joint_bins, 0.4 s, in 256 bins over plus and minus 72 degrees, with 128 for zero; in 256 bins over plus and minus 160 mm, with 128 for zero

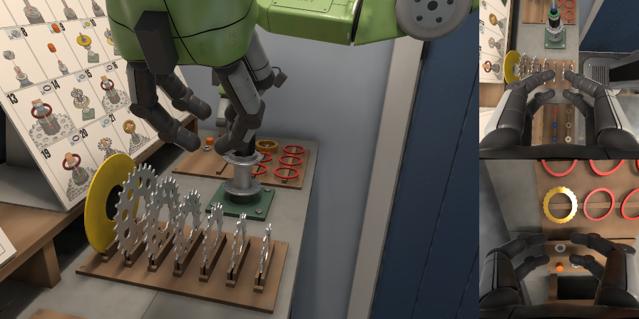R joints 9 21 17 58 140 118 41, 573 -278 22, -1 0 -100, 0 100 0, 31, tips 19 -24 131, 18 23 131, -18 23 131, -18 -23 131. L joints 9 -20 89 34 83 -135 50, 498 128 190, 0 -53 -85, -100 0 0, 12, tips 18 14 147, 18 -14 146, -18 -14 146, -18 14 146. Torso joints 790. Base. Camera 397 435 300, 22 -89 -41, -97 -24 2

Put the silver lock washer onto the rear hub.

128 128 128 129 127 131 126 62 128 128 128 128 128 128 128 128 128 128 128 128 128 128 130 127 129 126 130 25 128 128 128 128 128 128 128 128 128 128 128 128 122 128 128 128
